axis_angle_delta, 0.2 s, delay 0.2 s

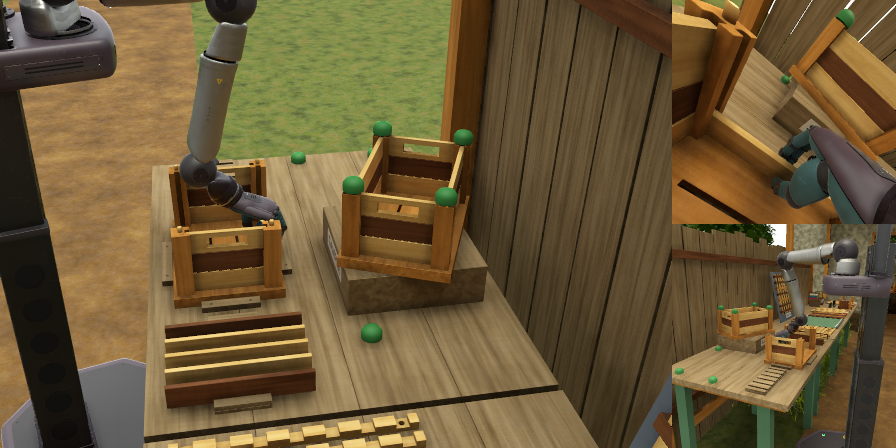R 398 -213 48, 10 -2 -99, 97 -22 11, 15, tips 15 32 124, 24 62 125, 6 62 125, -10 41 64, -22 40 58. Base. Camera -93 -1647 977, 36 78 -51, 91 -42 1

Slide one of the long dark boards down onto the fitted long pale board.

position: -0.4 -0.7 3.2; rotation: 0.01 -0.01 -1.00 3.1; gripper: 2.1; thumb: 0.0 -0.3 0.0; index: 0.0 0.3 0.0; middle: 0.0 0.3 0.0; ring: 0.0 0.0 0.2; little: 0.1 -0.1 0.2
base: 0.0 0.0 0.0
